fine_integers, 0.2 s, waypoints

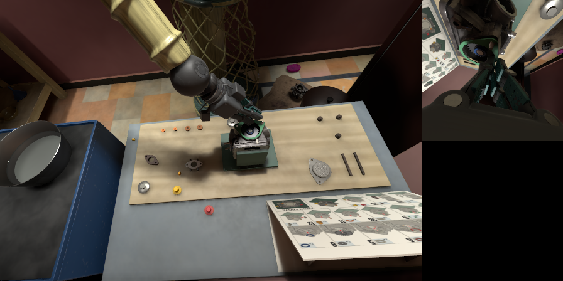R 608 -545 182, 46 45 -77, -70 71 0, 5. Camera 785 -843 670, -39 29 -87, 74 67 -10
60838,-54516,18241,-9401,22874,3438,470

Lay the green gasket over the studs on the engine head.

60776,-54541,18265,-9398,22870,3452,1970
